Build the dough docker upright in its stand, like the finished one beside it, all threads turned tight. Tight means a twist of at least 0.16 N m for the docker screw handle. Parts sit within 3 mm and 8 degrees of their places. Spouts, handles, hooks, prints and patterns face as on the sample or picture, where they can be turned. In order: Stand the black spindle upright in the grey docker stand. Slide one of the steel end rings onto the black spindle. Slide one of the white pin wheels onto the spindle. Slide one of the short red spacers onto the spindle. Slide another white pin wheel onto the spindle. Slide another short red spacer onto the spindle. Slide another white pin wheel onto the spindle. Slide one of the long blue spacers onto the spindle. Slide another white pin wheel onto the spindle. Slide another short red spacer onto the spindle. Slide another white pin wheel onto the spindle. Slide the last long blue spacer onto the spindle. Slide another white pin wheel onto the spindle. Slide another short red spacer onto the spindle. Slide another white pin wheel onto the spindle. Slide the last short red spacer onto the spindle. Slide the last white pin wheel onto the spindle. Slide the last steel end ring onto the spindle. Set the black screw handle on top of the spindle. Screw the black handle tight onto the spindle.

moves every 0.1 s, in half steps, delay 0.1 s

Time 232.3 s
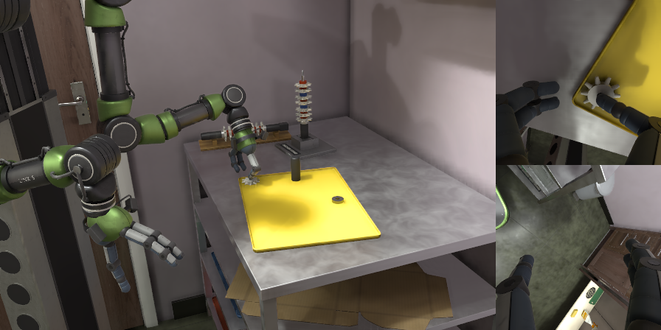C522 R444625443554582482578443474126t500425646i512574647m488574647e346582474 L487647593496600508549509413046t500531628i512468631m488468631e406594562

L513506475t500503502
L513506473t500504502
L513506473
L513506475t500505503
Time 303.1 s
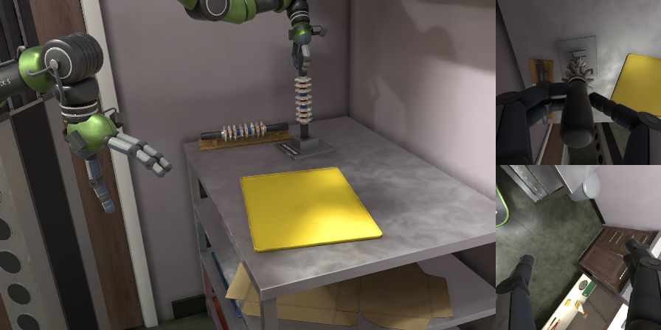C522 R444581443554582482578443475126t500425646i512574647m488574647e346539474 L539582649500600500517500401022t500521629i512482630m488482630e469520612

hold
Lm500498500
Lt500501500
L498498499500474500500t500505500i500495500m500495500
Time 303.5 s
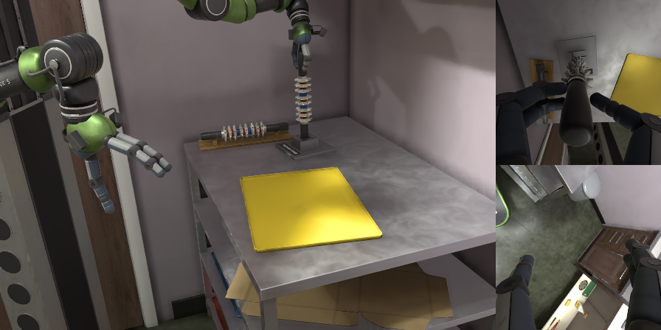C522 R444581443554582482578443475126t500425646i512574647m488574647e346539474 L539582649500600499517499401029t500524629i512478631m488478631e469520612

L497498501502426501500
L496500500502382501500
L496498498501356498500
L497496496499344497500
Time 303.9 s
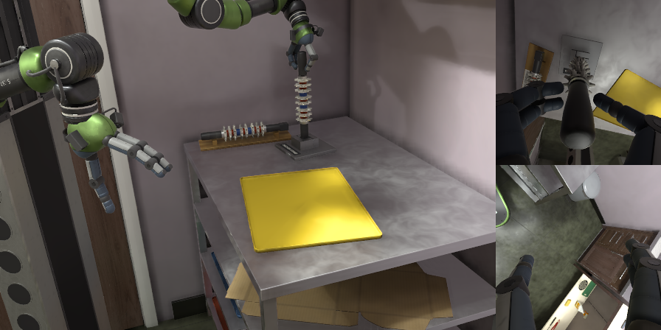C522 R444581443554582482578443475126t500425646i512574647m488574647e346539474 L539582649499600501563501422038t500528629i512473631m488473631e462528607

L497496496499340497500
L500496496499340497500t500499500i500501500m500501500
L500496496502340496500t500497499i500503499m500503499
L501496498502368496500t500493500i500508500m500507500
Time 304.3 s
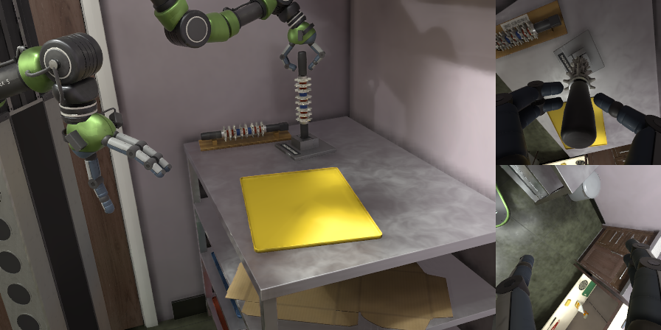C522 R444581443554582482578443474126t500425646i512574647m488574647e346539474 L538582649498600499600502500037t500528629i512474631m488474630e454537597

L501494498503418495500t500488500i500512500m500512500
L501496498502488496500t500489501
L497498496500560500500t500498499i500502499m500502499
L496500498500614500500t500498497i500501498m500501498
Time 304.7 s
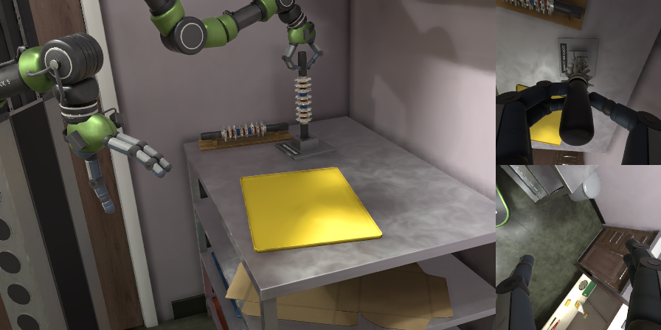C522 R444581443554582482578443475126t500425646i512574647m488574647e346539474 L539582649500600500596500528021t500520630i512482631m488482631e452539594

L496500498500644500500t500495495i500503497m500503497
L500498500499656497500t500495497m500503498
L501496498499658497500t500494498i500505499m500504499
L499494497497660496500
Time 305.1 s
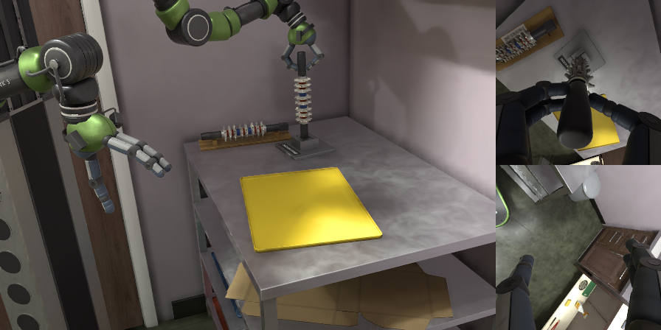C522 R444581443554582482578443475126t500425646i512574647m488574647e346539474 L538582649499600501584502445020t500519628i512482630m488482629e458533603

L499494497496660498500
L497494496496634498500
L498494495496586498500
hold
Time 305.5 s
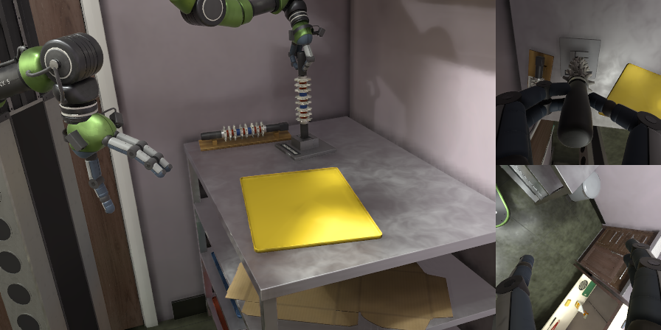C522 R444581443554582482578443475126t500425646i512574647m488574647e346539474 L539582649500600500523500403020t500519629i512482630m488481630e468522611

hold
hold
hold
Lt500495498
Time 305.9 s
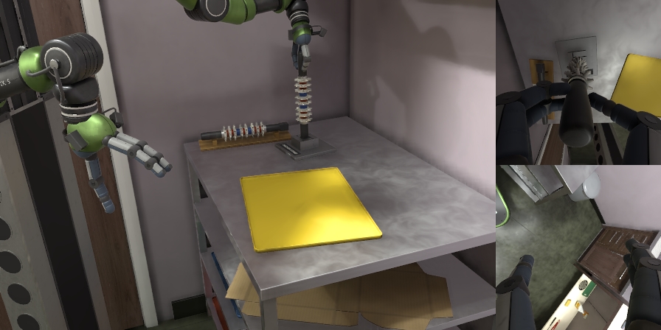C522 R444581443554582482578443475126t500425646i512574647m488574647e346539474 L538582649500600500517500401020t500519629i512482630m488481630e468521611

Lt500498499i500501499m500501499
Lt500501500i500499500m500499500
Lt500502500i500498500m500498500
Lt500504500i500497500m500496500
Li500497500
hold
Li500498500
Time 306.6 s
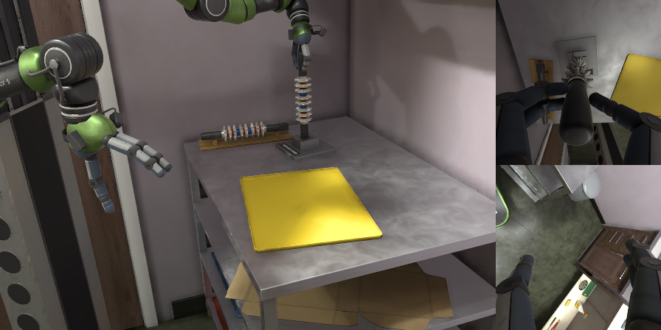C522 R444581443554582482578443475126t500425646i512574647m488574647e346539474 L539582649500600500517500401028t500523629i512478631m488478630e468521611

L498498499500492500500t500504500i500496500m500496500
L498500499500452500500t500505500i500495500m500496500
L497500501500404500500m500496500
L496498498500366500500
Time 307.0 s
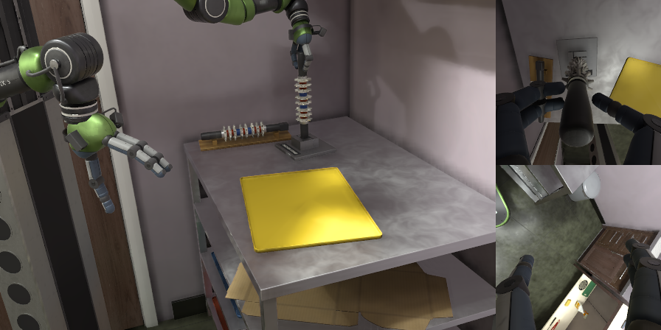C522 R444581443554582482578443475126t500425646i512574647m488574647e346539474 L539582649500600500537500407037t500528629i512474631m488474630e466524610

L496496498500348500500
L497496496499342497500
L497496496499340497500t500496500i500504500m500504500
L500496496501340498500t500498500i500502500m500501500
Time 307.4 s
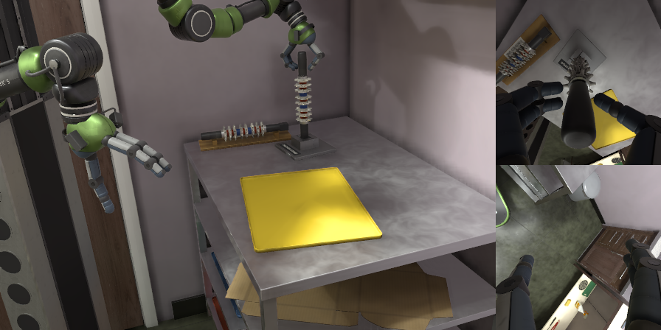C522 R444581443554582482578443475126t500425646i512574647m488574647e346539474 L538582649498600500594501467038t500528629i512473631m488473630e456535601

L502496496502348496500t500497500i500503500m500503500
L503496499502392496500t500491500i500510500m500510500
L501496498503448495500t500499500i500501500m500501500
L499496497501526498500t500496499i500503499m500503499
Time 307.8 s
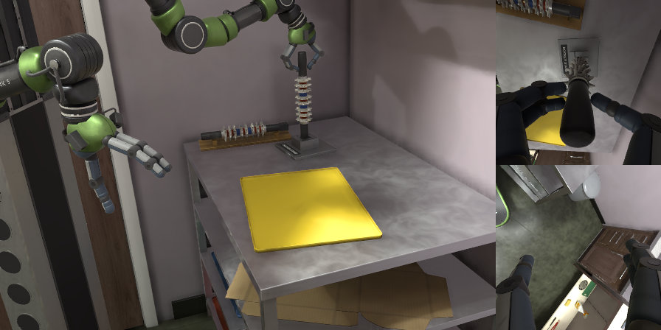C522 R444581443554582482578443475126t500425646i512574647m488574647e346539474 L539582649500600500595500532024t500521629i512480631m488480630e453539594

L496498498500590500500t500495500i500505500m500505500
L496498498500632500500t500496500i500505500m500505500
L498498499499652497500t500501501i500505500
L499496497499658497500t500499499i500501499m500500499
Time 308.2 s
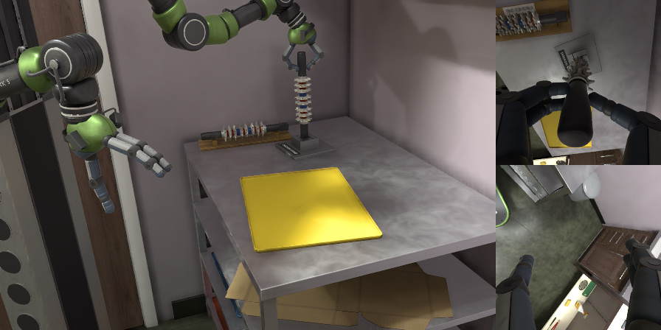C522 R444581443554582482578443475126t500425646i512574647m488574647e346539474 L538582649498600500599502486021t500520630i512482631m488482631e454537597

L499496497497660496500t500495498i500502498m500501499
L499496497496660498500t500491496i500503498m500503499
L499496497496652498500i500504498m500504499
L498494495496610498500i500505498m500505498
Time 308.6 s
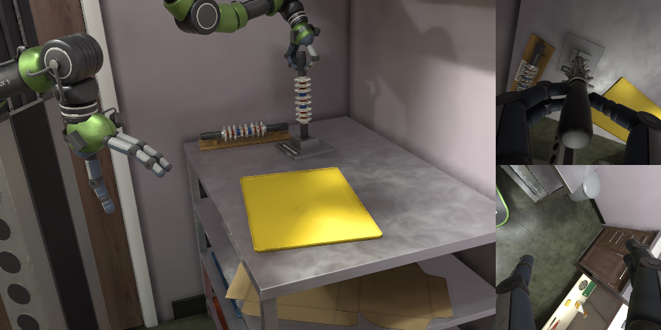C522 R444581443554582482578443475126t500425646i512574647m488574647e346539474 L538582649499600501552501414020t500519629i512482630m488482630e462528607

L498494495496562498500
hold
L496494498500508500500
L496494498
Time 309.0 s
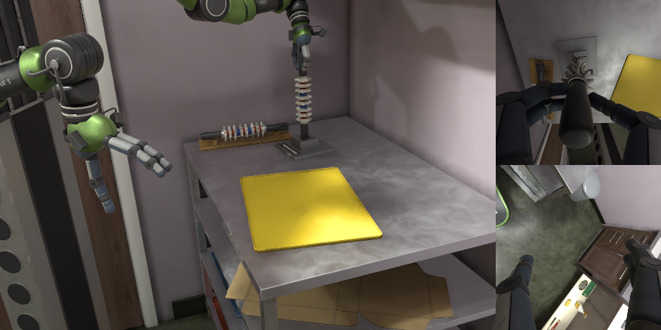C522 R444581443554582482578443475126t500425646i512574647m488574647e346539474 L539582649500600500517500401020t500519629i512482630m488482630e468521611

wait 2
Lt500497498i500503499m500503499
Lt500500499i500501500m500501500
Lt500502500i500498500m500498500
Lt500503500i500497500m500497500
Lt500503500i500496500m500496500
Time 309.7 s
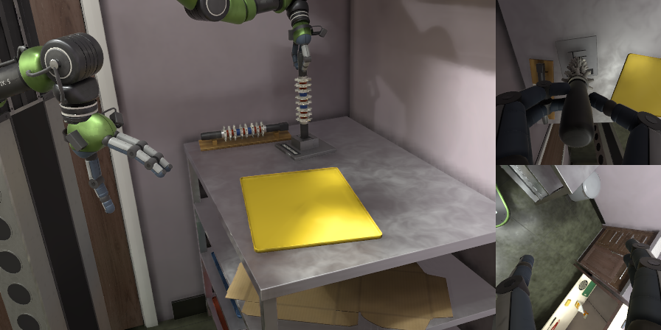C522 R444581443554582482578443475126t500425646i512574647m488574647e346539474 L539582649500600500517500401023t500521629i512481631m488481630e469520612

hold
hold
Lt500501500m500499500
L498498499500474500500t500505500i500495500m500495500
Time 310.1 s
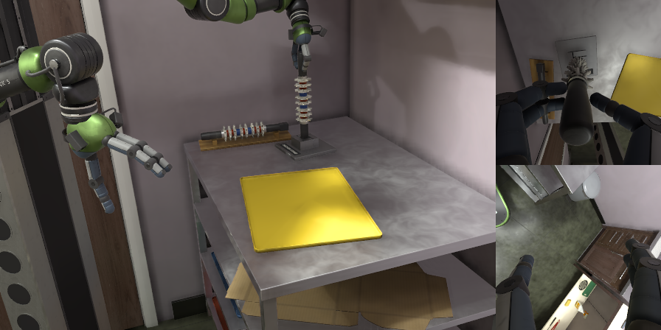C522 R444581443554582482578443475126t500425646i512574647m488574647e346539474 L539582649500600500517500401029t500524629i512478631m488478630e469520612

L498498499500426500500
L496500498500382500500
L496498498501354498500
L497496496501344498500
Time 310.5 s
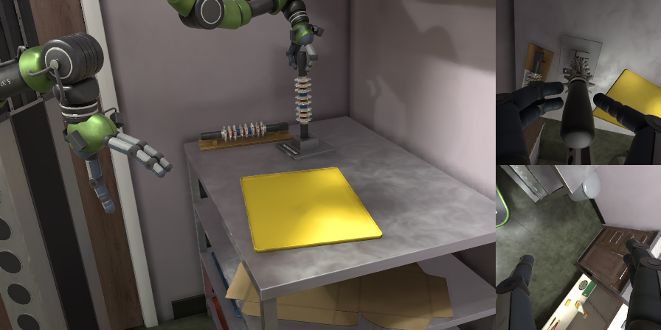C522 R444581443554582482578443475126t500425646i512574647m488574647e346539474 L539582649499600501563501422038t500528629i512473631m488473631e462528607

L497496496499340497500
L500496496499340497500t500499500i500501500m500501500
L500496496500340496500t500497499i500503499m500502499
L501496498502368496500t500493500i500508500m500507500
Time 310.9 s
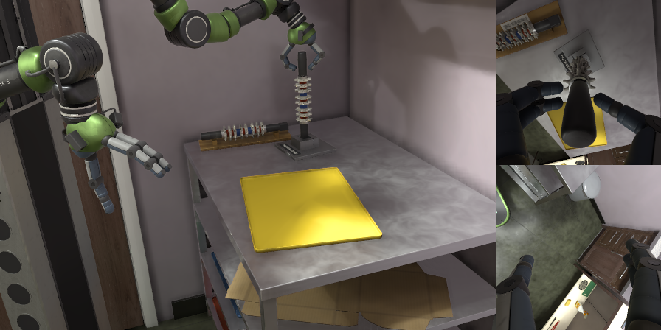C522 R444581443554582482578443474126t500425646i512574647m488574647e346539474 L538582649498600499600502500037t500528629i512473631m488474630e454537597

L503496499502418496500t500488500i500512500m500512500
L501496498502488496500t500489500i500511500m500511500
L497498496501560498500t500498499i500502499m500501499
L496498498500614500500t500498498i500501498m500500499
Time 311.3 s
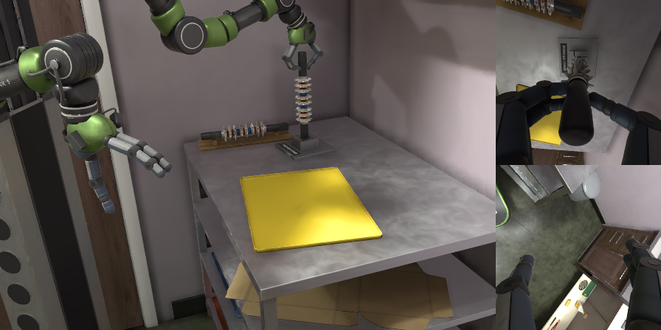C522 R444581443554582482578443475126t500425646i512574647m488574647e346539474 L539582649500600500597500523021t500520630i512482632m488482631e452539595

L496498498500644500500t500495496i500503497m500502498
L498496499499656497500
L501496498497660496500t500494497i500505498m500505498
L501496498497660496500t500495498
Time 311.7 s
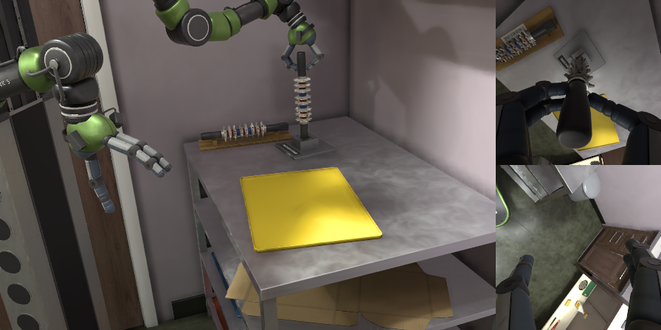C522 R444581443554582482578443475126t500425646i512574647m488574647e346539474 L538582649499600501583502445020t500519628i512481630m488481630e458533603

L499494497496660498500
L497494496496632498500
L498494495496586498500m500504499
hold
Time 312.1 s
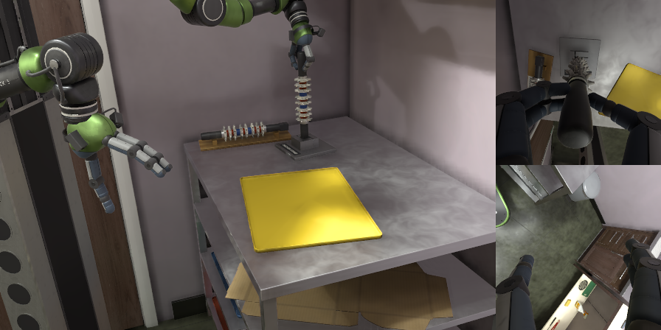C522 R444581443554582482578443475126t500425646i512574647m488574647e346539474 L539582649500600500523500403020t500519628i512482630m488481630e468522611

L497494496
hold
hold
hold
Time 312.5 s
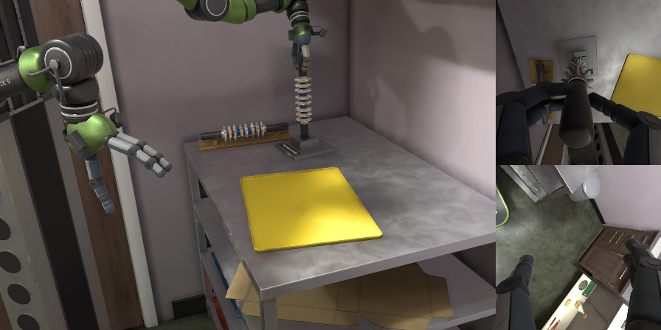C522 R444581443554582482578443475126t500425646i512574647m488574647e346539474 L539582649500600500517500401020t500519629i512482630m488481630e469520612

Lt500495498i500504499
Lt500498500i500501500m500501500
Lt500501500i500499500m500499500
Lt500502500i500498500m500498500
Lt500504499i500497499m500496499
Lm500497499
Lm500498500
Lt500501500i500498500
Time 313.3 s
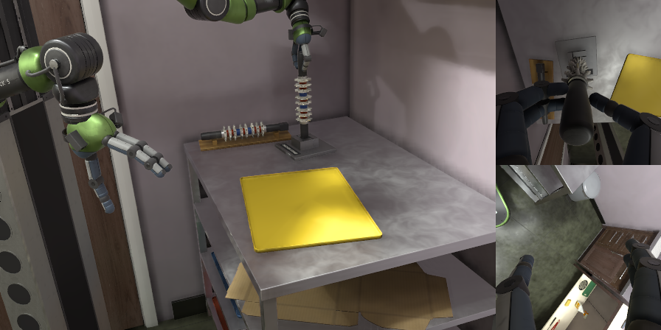C522 R444581443554582482578443475126t500425646i512574647m488574647e346539474 L539582649500600500517500401028t500523628i512478630m488478630e469520612

L496498498500492500500t500505501i500495501m500495501
L498498499502452501500i500495501
L498498499502404501500
L496498498500366500500
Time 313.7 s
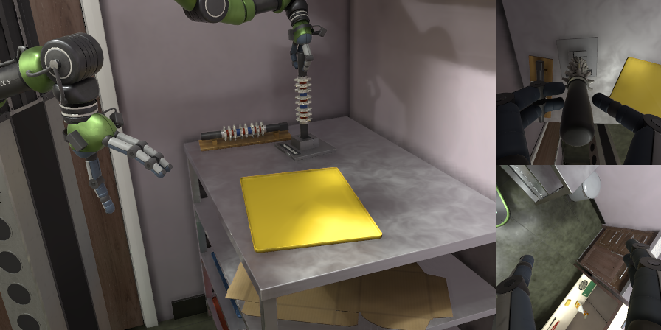C522 R444581443554582482578443475126t500425646i512574647m488574647e346539474 L539582649499600501537501407037t500528629i512474631m488474630e466524610

L496498498499348497500
L497496496499342497500
L497496496499340497500t500496500i500503500m500504500
L500496496501340498500t500498499i500502499m500501499
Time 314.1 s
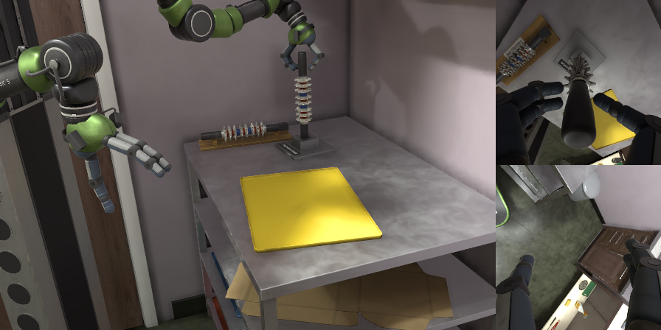C522 R444581443554582482578443475126t500425646i512574647m488574647e346539474 L538582649498600500594502467037t500528629i512474631m488474631e456535601

L502496496502348496500t500497500i500503500m500503500
L501496498503392495500t500490500i500510500m500510500
L501496498502448496500t500499500i500501500m500501500
L499496497501526498500t500496498i500503499m500503499
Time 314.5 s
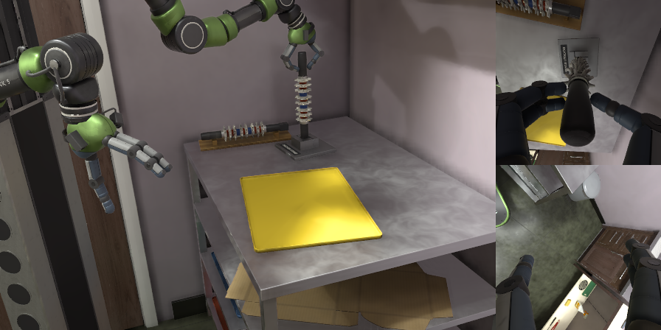C522 R444581443554582482578443475126t500425646i512574647m488574647e346539474 L539582649500600500595500532024t500521629i512480631m488480631e452539594

L496498498500590500500t500501500i500505500m500505500
L496498498500632500500i500505500m500504500
L498498499499650497500t500501501m500504500
L501496498499658497500i500500499m500499500
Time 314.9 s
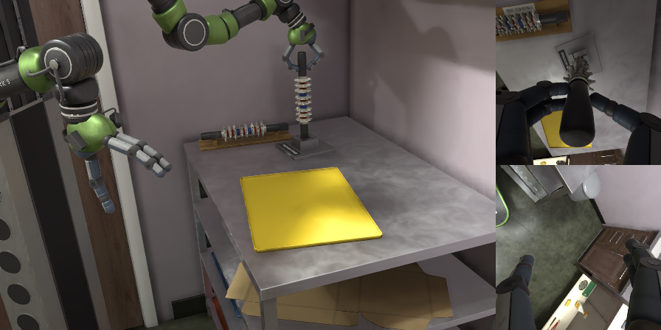C522 R444581443554582482578443475126t500425646i512574647m488574647e346539474 L538582649498600500597502475023t500522629i512483631m488483630e455536599

L501496498497660496500t500496498i500501499m500501499
L499494497496660498500t500493497i500503499m500503499
L499494497496652498500t500492496i500505498m500505498
L498492495496610498500t500494497
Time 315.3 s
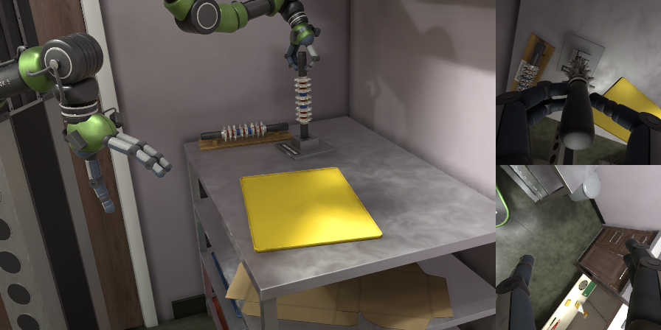C522 R444581443554582482578443475126t500425646i512574647m488574647e346539474 L538583649499600501552501415021t500520628i512482630m488483630e462528607

L498492495496562498500i500506498m500505498
hold
Li500505498
Lt500494497
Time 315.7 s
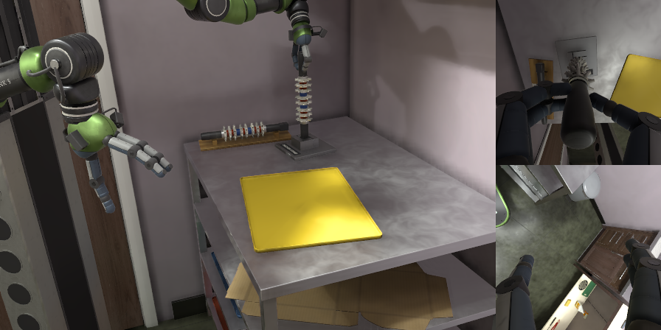C522 R444581443554582482578443475126t500425646i512574647m488574647e346539474 L539582649500600500517500402020t500520629i512483630m488483630e468521611

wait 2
Lt500497499i500503499m500502499
Lt500500499i500501500m500501500
Lt500502500i500498500m500498500
Lt500503500i500497500m500497500
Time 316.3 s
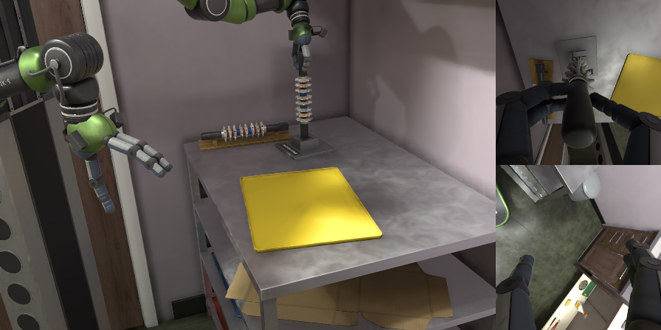C522 R444581443554582482578443475126t500425646i512574647m488574647e346539474 L539582649500600499517500401022t500522629i512483631m488483630e469520612

Lt500503500i500496500m500496500
hold
Lt500500499
Lt500499500
L498498499500474500500t500503500i500494500m500494500
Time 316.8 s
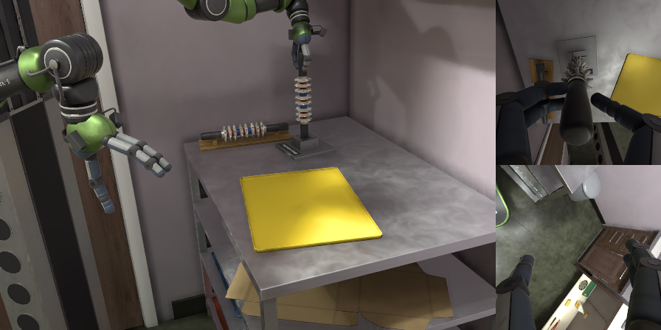C522 R444581443554582482578443475126t500425646i512574647m488574647e346539474 L539582649500600499517499401028t500524629i512479631m488479630e469520612

L498498499502428501500t500504501
L496500500502382501500
L496498498501356498500
L497496496499344497500
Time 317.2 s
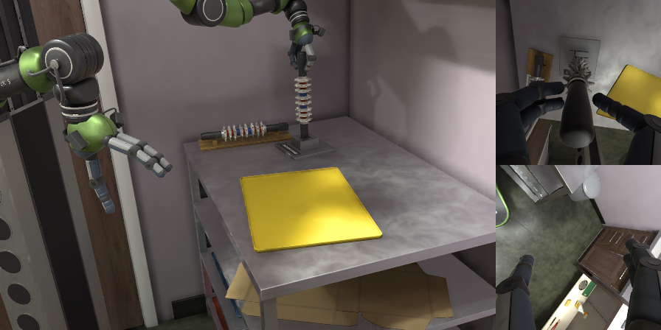C522 R444581443554582482578443475126t500425646i512574647m488574647e346539474 L539582649499600501554501416037t500527629i512474631m488474631e462528607

L497496496499340497500
L497496496499340497500t500499500i500501500m500501500
L500496496501340498500t500496499i500503499m500503499
L501496498502368496500t500493500i500508500m500507500
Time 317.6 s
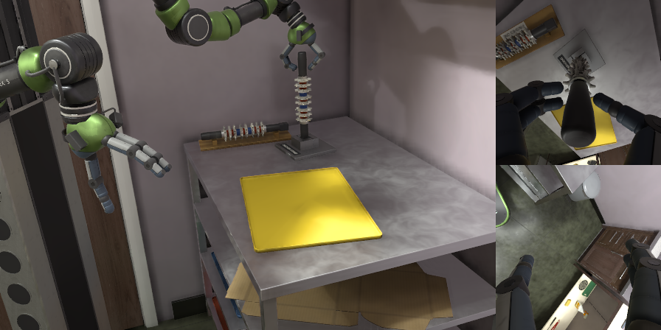C522 R444581443554582482578443475126t500425646i512574647m488574647e346539474 L538582649498600500599502489037t500527629i512473631m488474631e454537597

L504494497503416495500t500488500i500512500m500512500
L501496498502488496500t500499500i500501500m500501500
L497498496501562498500t500497499i500502499m500502499
L496498498500614500500t500496496i500502497m500501498
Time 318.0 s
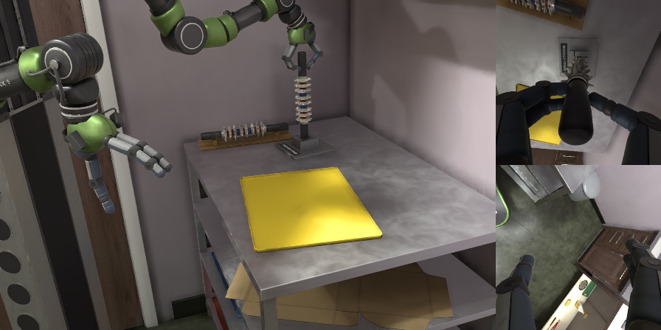C522 R444581443554582482578443475126t500425646i512574647m488574647e346539474 L539582649500600500596500528024t500521630i512480631m488480631e453539595

L496498498500644500500t500492496i500506497m500506498
L500496500499654497500
L501494498497658496500t500495498i500505499
L499494497497660496500
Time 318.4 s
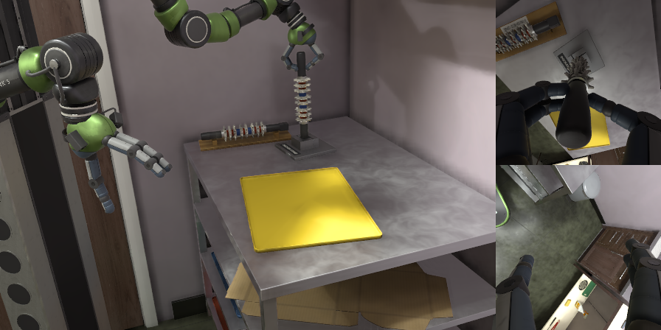C522 R444581443554582482578443475126t500425646i512574647m488574647e346539474 L538582649498600501589502455020t500519628i512481629m488481630e458533603

L499494497496660498500
L497494496496634498500
L498494495496586498500
hold
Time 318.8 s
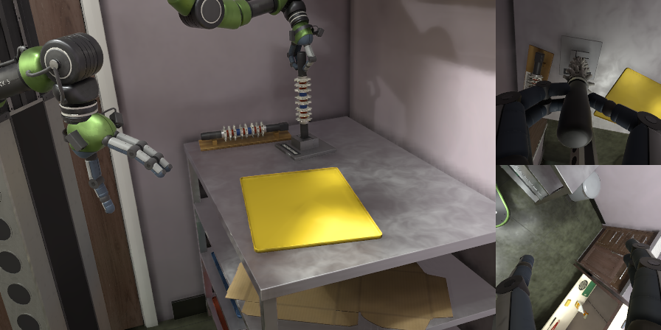C522 R444581443554582482578443475126t500425646i512574647m488574647e346539474 L539582649500600501528501404020t500519628i512482630m488482630e468522611

hold
hold
L496494498500502500500
hold
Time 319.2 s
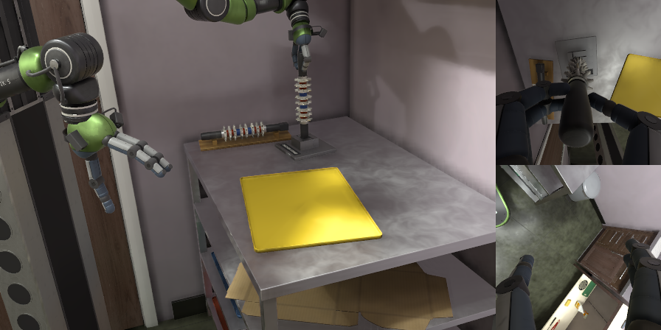C522 R444581443554582482578443475126t500425646i512574647m488574647e346539474 L539582649500600500517500401020t500519628i512481630m488482630e468521611

hold
Lt500495498i500504499m500503499
Lt500498500i500501500m500501500
Lt500501500i500499500m500499500
Lt500502500i500498500m500498500
Lt500503499i500497499m500497499
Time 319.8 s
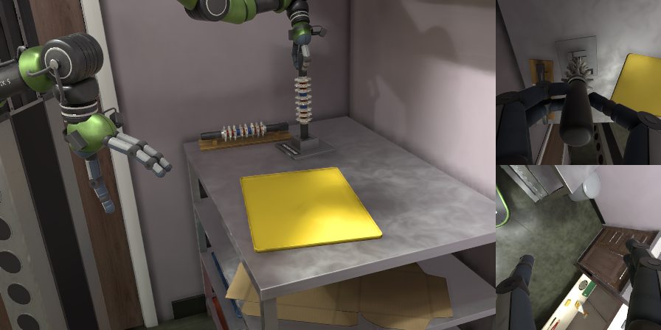C522 R444581443554582482578443475126t500425646i512574647m488574647e346539474 L539582649500600500517500401023t500520629i512481631m488481630e469520612

hold
Li500498500m500498500
Lt500501500
L498498499500492500500t500505501i500495501m500495501
L498498499500450500500t500505501
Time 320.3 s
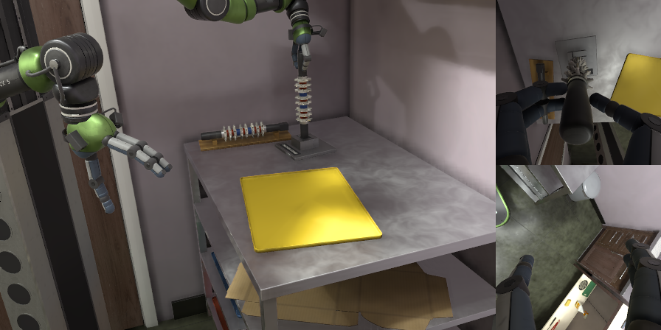C522 R444581443554582482578443475126t500425646i512574647m488574647e346539474 L539582649500600500516500401028t500523628i512478630m488478630e469520612

L498500499502402501500
L496500498500366500500
L496496498501348498500t500501500
L497496496499342497500i500499500m500499500
